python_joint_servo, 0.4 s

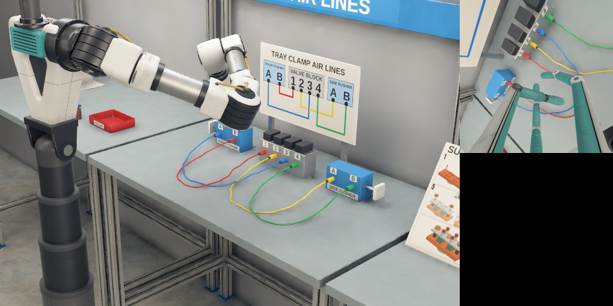R joints 54 48 -53 107 -130 88 49, 587 -196 170, 42 -2 -91, -91 5 -42, 46, tips 0 53 154, 15 9 199, -16 9 200. Torso joints 491. Base. Camera -1097 -1633 980, 70 61 -38, 66 -75 0
arm.servo_j([0.937, 0.843, -0.926, 1.870, -2.265, 1.534, 0.863])
arm.gripper.move(0.046)
arm.move_thumb(0.000, 0.053, 0.154)
arm.move_index(0.015, 0.009, 0.199)
arm.move_middle(-0.016, 0.009, 0.200)
torso.move(0.491)
base.move(0.000, 0.000, 0.000)

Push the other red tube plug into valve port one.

arm.servo_j([0.941, 0.844, -0.925, 1.877, -2.257, 1.546, 0.866])
